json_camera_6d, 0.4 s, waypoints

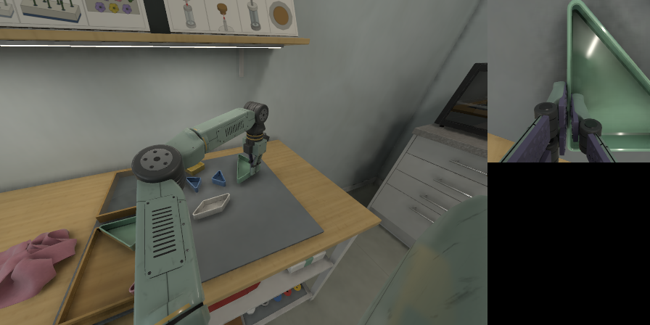R 42 30 705, 0 83 56, -71 -39 58, 3. Base. Camera 472, 0 -83 -56
{"arm": {"position": [0.042, 0.030, 0.705], "rotation": [-0.702, 0.400, -0.590, -0.713, -0.393, 0.581], "gripper": 0.003}, "base": [0.000, 0.000, 0.000]}

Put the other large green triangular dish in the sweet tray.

{"arm": {"position": [0.017, 0.010, 0.660], "rotation": [-0.702, 0.400, -0.589, -0.712, -0.396, 0.580], "gripper": 0.000}, "base": [0.000, 0.000, 0.000]}
